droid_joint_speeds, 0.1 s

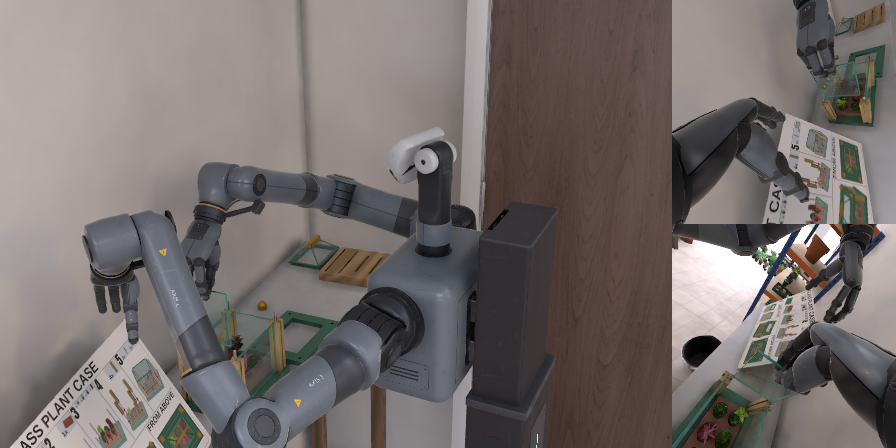R joints 90 28 -50 97 100 -73 -6, 454 184 283, 0 5 -100, -8 100 5, 0, tips 17 39 123, 24 55 124, 6 54 124, -14 42 56. L joints 16 81 32 110 108 -100 -9, 450 401 332, 1 -1 -100, -76 64 -1, 96, tips 17 13 122, 29 -106 123, 6 -107 125, -18 -107 121. Torso joints 573. Camera -451 1290 1015, 44 -81 -39, -88 -47 -3

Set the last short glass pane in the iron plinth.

[-0.07, -0.02, -0.06, 0.04, -0.08, 0.08, -0.01, 1.00, 0.000, 0.000, 0.000, 0.000, 0.000, 0.000, 0.000, 0.000, 0.000, 0.000, 0.000, 0.000, -0.02, -0.02, 0.02, -0.02, -0.01, -0.01, -0.02, 0.00, 0.000, 0.000, 0.000, 0.000, 0.000, 0.000, 0.000, 0.000, 0.000, 0.000, 0.000, 0.000, 0.001]
